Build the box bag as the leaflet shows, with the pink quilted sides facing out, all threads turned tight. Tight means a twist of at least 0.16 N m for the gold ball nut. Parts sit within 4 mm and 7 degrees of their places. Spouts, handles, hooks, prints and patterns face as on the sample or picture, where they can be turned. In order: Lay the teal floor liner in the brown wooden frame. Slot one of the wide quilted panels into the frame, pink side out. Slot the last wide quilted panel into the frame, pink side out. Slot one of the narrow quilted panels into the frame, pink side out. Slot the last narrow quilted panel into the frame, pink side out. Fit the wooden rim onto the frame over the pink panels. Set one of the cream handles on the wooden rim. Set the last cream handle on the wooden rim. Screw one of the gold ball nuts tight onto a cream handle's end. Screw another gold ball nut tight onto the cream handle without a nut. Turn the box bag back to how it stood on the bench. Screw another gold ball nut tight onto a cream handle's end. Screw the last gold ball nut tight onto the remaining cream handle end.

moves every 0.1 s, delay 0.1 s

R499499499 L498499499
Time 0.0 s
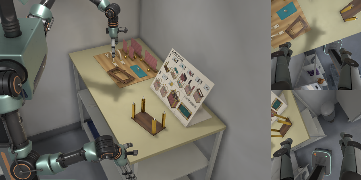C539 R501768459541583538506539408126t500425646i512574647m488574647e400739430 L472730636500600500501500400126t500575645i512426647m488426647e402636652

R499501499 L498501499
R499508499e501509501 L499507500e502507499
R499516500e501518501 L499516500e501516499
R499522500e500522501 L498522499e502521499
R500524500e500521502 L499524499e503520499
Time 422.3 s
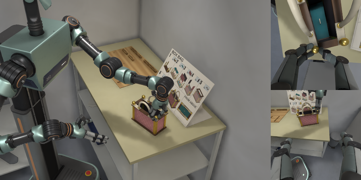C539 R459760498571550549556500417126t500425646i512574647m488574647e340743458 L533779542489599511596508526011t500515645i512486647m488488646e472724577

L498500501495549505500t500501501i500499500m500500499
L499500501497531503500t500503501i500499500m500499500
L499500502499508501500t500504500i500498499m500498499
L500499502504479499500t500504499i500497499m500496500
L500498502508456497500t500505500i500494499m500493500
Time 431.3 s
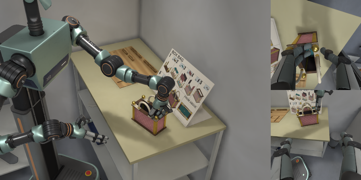C539 R459760498571550549556500417126t500425646i512574647m488574647e340743458 L533778542486598513432501426024t500521645i512480646m488479647e473721577

L500500501507445492500
L500501501507445493500
L500502502507444493500
L500501502507444492500t500497500i500504500m500504500
L499501502506444491500t500496500m500505500
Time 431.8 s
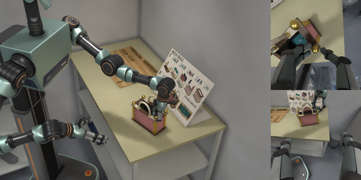C539 R459760498571550549556500417126t500425646i512574647m488574647e340743458 L533779542486598513518515403023t500521645i512480646m488480647e474719577

L499500502505448491500i500504500m500505500
L499500502502467494500t500501500i500500501m500501500
L499499502500487498500t500497499i500503499m500503499
L499499502500498500500t500492497i500507497m500507497
L499499501t500487495i500510496m500510496
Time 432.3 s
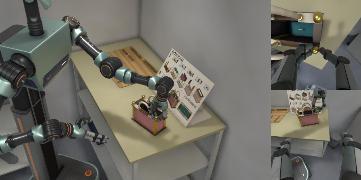C539 R459760498571550549556500417126t500425646i512574647m488574647e340743458 L534779542489599511571515432016t500517645i512485646m488484647e472724577

Lt500490496i500507497m500508497
Lt500492497
Lt500492497i500507498m500509497
hold
Lt500491497
L498498501
hold
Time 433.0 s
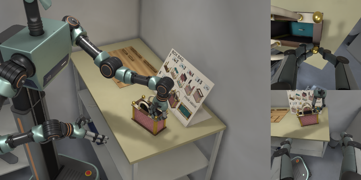C539 R459760498571550549556500417126t500425646i512574647m488574647e340743458 L533779542489599511571515431012t500515644i512486646m488485646e472724577

hold
hold
L499498501497522502500
L498499501495545505500
L498499501494556506500
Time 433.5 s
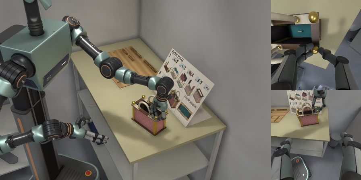C539 R459760498571550549556500417126t500425646i512574647m488574647e340743458 L533779542489599511553515417012t500515645i512486646m488485646e472724577

L498498501494555506500t500488495i500509497m500509497
L498498501494555506500t500487494i500510496m500511496
L498499502493555506500t500485494i500511496m500512496
L498499502493555506500t500486494m500511496
L498499502494555506500i500509497
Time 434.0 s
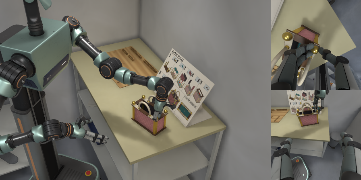C539 R459760498571550549556500417126t500425646i512574647m488574647e340743458 L533779542489599511446503416011t500515645i512487645m488486646e471725577

L498499502494555506500
L499499503494556507500t500487494i500508497m500509496
L499499503494555507500
L499499503493557507500
L499499503493556507500
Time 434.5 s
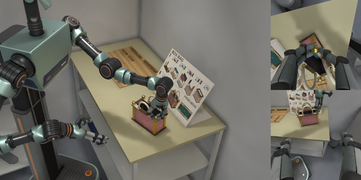C539 R459760498571550549556501417126t500425646i512574647m488574647e340743458 L533779542489599511401488504011t500516645i512488645m488487645e471725577

L499499503494555506500t500485493
L499499503494556506500
L499499502494556506500
L500499503494555507500
L500499502494556507500t500484493i500508498
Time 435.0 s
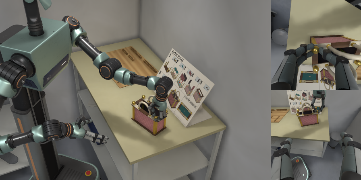C539 R459760498571550549556500417126t500425646i512574647m488574647e340743458 L533779542489599511454485587011t500515645i512488645m488487645e471725577

L500499502494555506500
L500499502493555506500i500509497m500508498
L501499502493556507500
L501500501494555506500
L500500501494556506500t500487494i500508497m500508498
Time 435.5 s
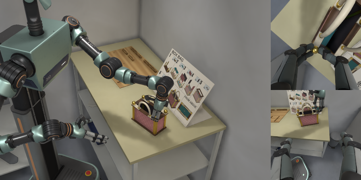C539 R459760498571550549556500417126t500425646i512574647m488574647e340743458 L533779543489599510543495590011t500514645i512487646m488486645e472725578

L500500501494555506500t500488494
L500500500494556506500t500489495i500507497m500507498
L499500500494557506500t500492497i500506498m500506499
L498500500494555506500t500497499i500502499m500502499
L498500500494551506500t500501500i500500499m500500499
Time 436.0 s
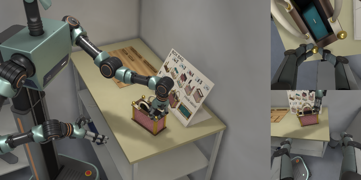C539 R459760498571550549556500417126t500425646i512574647m488574647e340743459 L534779542489599511599511498012t500515644i512486647m488485646e472724577

L498499501496532504500t500502500i500498500m500498500
L499499501499509501500t500503500i500497500m500497500
L499498502504479498500t500503500i500497500m500497500
L499497502508457497500m500497500
L499496502508447495500i500497500m500499500
